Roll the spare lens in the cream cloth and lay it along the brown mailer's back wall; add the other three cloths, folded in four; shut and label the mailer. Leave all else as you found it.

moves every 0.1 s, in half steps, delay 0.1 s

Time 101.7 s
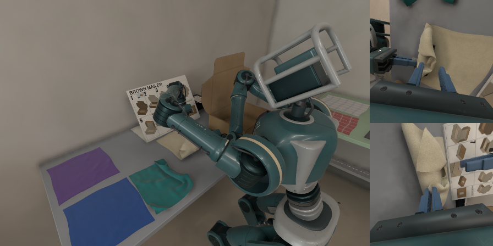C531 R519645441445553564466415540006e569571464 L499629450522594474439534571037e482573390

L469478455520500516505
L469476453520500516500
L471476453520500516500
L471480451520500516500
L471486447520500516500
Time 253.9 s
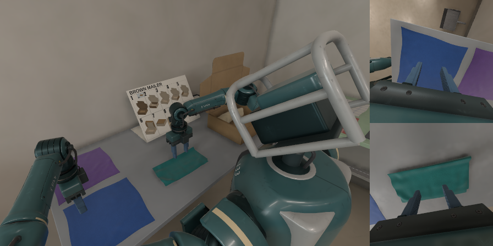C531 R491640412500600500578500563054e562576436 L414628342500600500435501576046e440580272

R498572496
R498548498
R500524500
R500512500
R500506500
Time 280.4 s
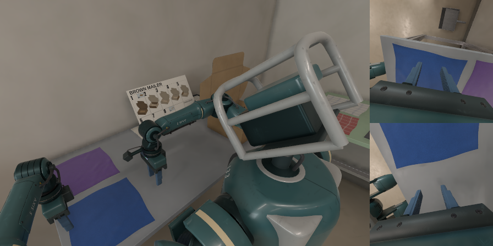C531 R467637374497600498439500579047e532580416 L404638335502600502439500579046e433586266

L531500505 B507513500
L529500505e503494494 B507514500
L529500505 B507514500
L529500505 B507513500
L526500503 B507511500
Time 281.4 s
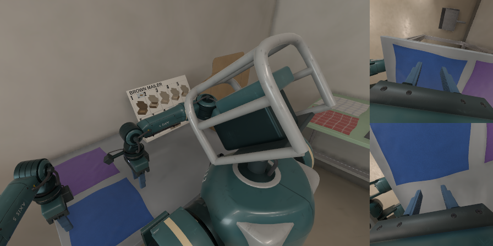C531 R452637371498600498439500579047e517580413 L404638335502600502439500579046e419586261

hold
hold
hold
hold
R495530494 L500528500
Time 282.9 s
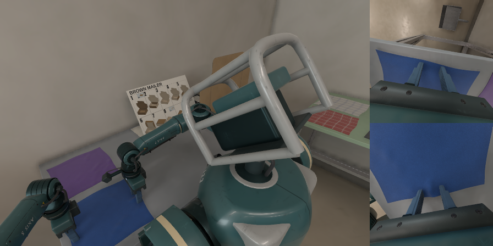C531 R448654368497600498439500579040e512589411 L404654335502600503439499579040e417590261

R504504504500500500494 L504504502500500498493
hold
R502504504500500498493 L502504502500500500494
R504504504 L502504504
R504504504500500500494 L504504504500500500493
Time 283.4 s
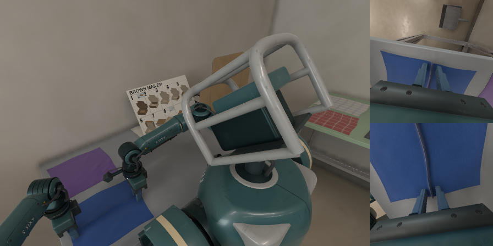C531 R449654368497600498439500579020e512588411 L404654336502600503439499579020e417590261

hold
R502504502500498500495 L502504502500500498495
R504504504 L502504502
R504504504500500498495 L502504502498500500495
R504504504 L504504502
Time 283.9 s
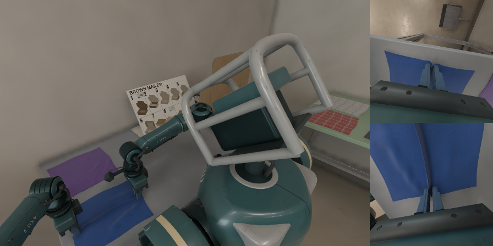C531 R450654369497600498438500579008e513588412 L405654336503600503439499579008e417590262

R504504504 L502504502
R505504506 L502504502
L502504502
hold
R502504502
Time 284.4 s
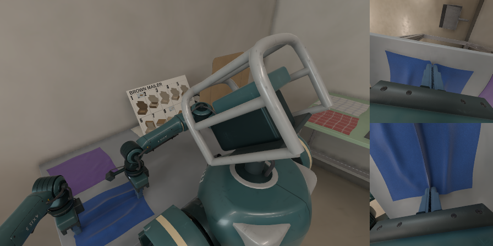C531 R451654369497600498439500579003e514588413 L406654337502600502439500579002e416589263

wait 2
R502492502 L500492500
R502478502 L502478500
R504460502 L502460500
R506446501 L504446502
R513438505 L513438505500498500500
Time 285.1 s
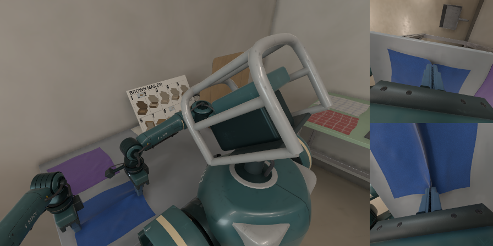C531 R451649370497600498439500579003e515586413 L406650337502600502439500579002e417589262

R521434512 L523434508
R534438517500498500500 L535438513
R542442520500496500500 L544442516500498500500
R546444521 L548446517500496500500e502466518
R549448523500498498500 L552448519
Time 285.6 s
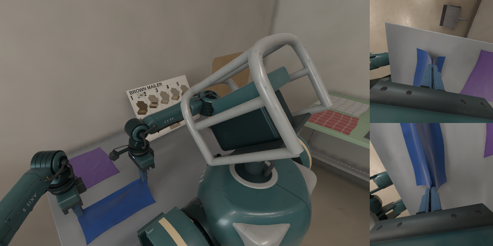C531 R458632373497600498437500578003e522577418 L414632340502600502438499578002e417584264

R553460525500498498500 L555458523500498498500
R557470528500498500500 L559472524500498498500
R564484532500498500500 L563484528500498500500
R568494533500498498500 L568492533500498500500
R568498535 L570498533
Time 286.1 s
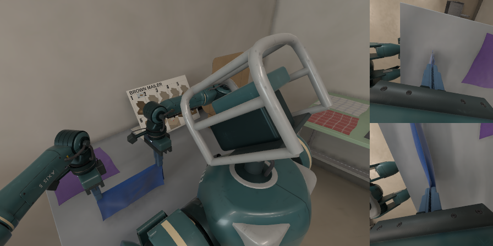C531 R474622381497600498436499577003e536572428 L430622347502600503436499577002e417575272

R568498535e569498531 L570500533e505466550
R568498533 L568498533
R570498533500498500500 L568498533500498500500
R568498535 L568500533
R566498534 L568500533
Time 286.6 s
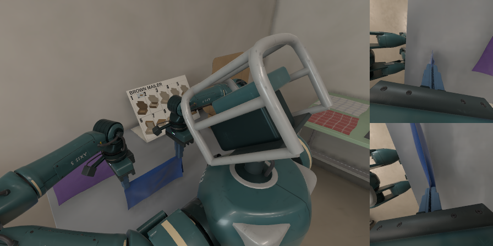C531 R493622391497600498435499576003e556573436 L449622356502600502435500576002e418566286

R561502530498500496500 L559500530498500498500e518472557
R553504527497500494500 L551502527498500496500e517476551
R538504520498500496500 L538504520498498496500
R525506514498500496500 L525506514498498496500
R511508511495500494500 L509508511496500496500
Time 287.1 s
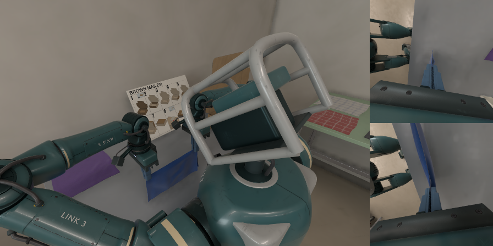C531 R508622399498600496435502576003e573577440 L464622365504600500435502576002e422560301

R495512513495500494500 L495512513496500496500
R485518516493500495500 L485518516493500495500
R482524520491500493500 L482522520491500493500
R480528524489500491500 L480528524489500491500
R481532526489500489500 L479532526489500489500
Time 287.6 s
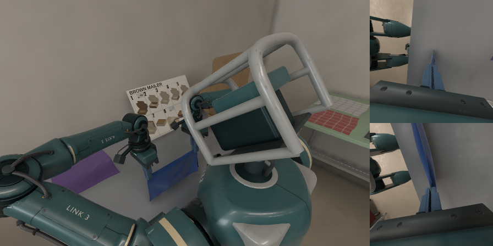C531 R507626403504599490435510575003e572581441 L463626369509599495435510575002e421563307

R479534526487500489500 L477534526487500487500
R479534526487500489500 L478534524487500487500
R481534526487500489500 L480534524487500489500
R480534524487500489500 L478534524487500489500
R480534524487500487500e472518499 L480532524485500489500
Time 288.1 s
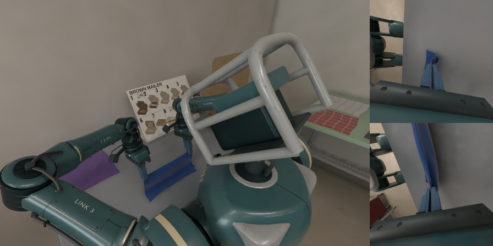C531 R501635410515596478437527573003e565587442 L457635376520596482437527573002e420571316

R480532524487500487500e470516497 L480532524485500487500
R482530524487500489500e470522497 L480530524487500487500
R482530522487500489500e467520495 L480530522487500489500
R482530522487500487500 L482530522487500489500
R482528522487500487500 L482528522487500489500
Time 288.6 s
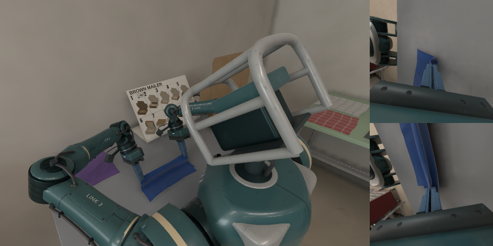C531 R495644417526590465441543568003e556593441 L452644382531590469441544568002e421581326

R482526522487500489500 L480524522487500491500
R482522522489500491500 L482522522489500491500
R486516518493500495500 L485518516493500493500
R491512511496500496500 L491512511496500496500
hold
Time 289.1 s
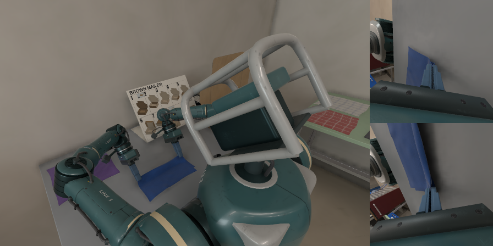C531 R490650422534583455446556563003e546599438 L447651388540583460446556563002e425590336

R500502502 L498500502498502500500
hold
hold
hold
R498498502500500500510 L498500500500500500510
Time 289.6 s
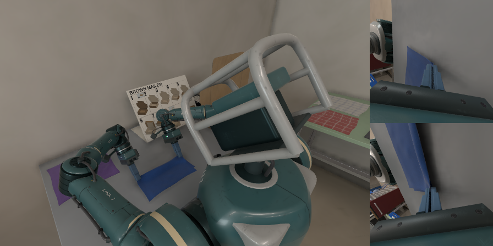C531 R490651423535582454446557562003e545599438 L446651389540582459447557562002e427591338

R496496504500500500518 L496498502500500500518
R496496502 L496496504
R496498502504500502507 L498496504504500502512
R496498504507500505500 L498498504507500505500e499480492
R496498504511500509500 L496498504511500509500
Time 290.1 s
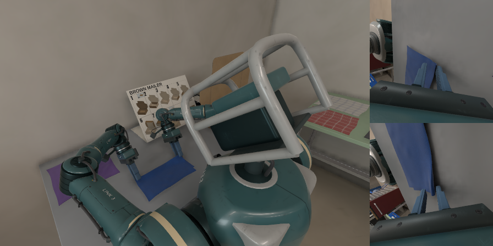C531 R489651424534583455446556563024e545599438 L446651389539583460446556563023e427590338

R495502509516500515500 L495500509516500515500
R491504511520498518500 L489504511522498518500
R485504516524500520500 L485506516524500520500
R482504520524500520500 L484504518524500520500
R484504522522500520500 L484504522524500520500
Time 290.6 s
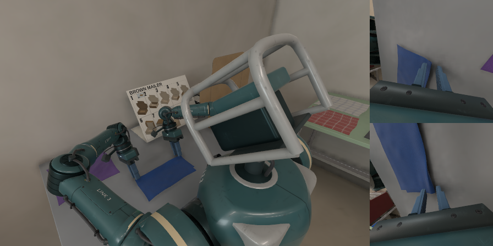C531 R487651426522593470439537570024e550596440 L443651392527593474439537570023e424584333

R484502520522500518500 L482502522522500518500
R484494520520500514500 L484494520518500514500
R485484516515500513505 L485484516513500511505
R493476509509500509500 L487476507511500509500
R498468500507500505513 L488468501509500507511
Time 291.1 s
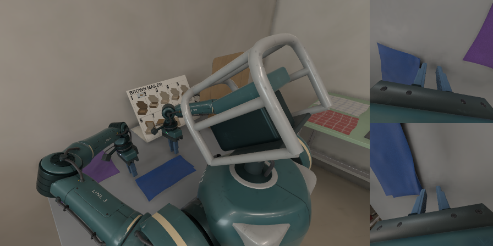C531 R482650432506599488435513575027e554593441 L439650397512599492435514575027e423580329

R501454494506502503500 L488456497507502505500
R503446492507506505505 L481446496507504507510
R505452487506514503500 L475454492507514505500
R502464482504524502500 L467468491504524504507
R500474480504530500500 L463480490502530504500
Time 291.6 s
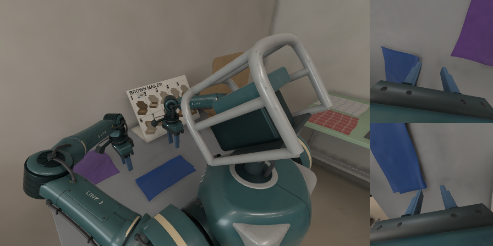C531 R483638430501600494439505579043e557586441 L434638396505600499439504579047e422574323

R502478478504532500505e502476496 L463484490502532502508
R502482478502532500500 L463488488500532502500
R502482478502534500503 L463490488500534502507
R502482480502534498500 L461488488500534502500
R500482480504532498500 L463486488502534502507
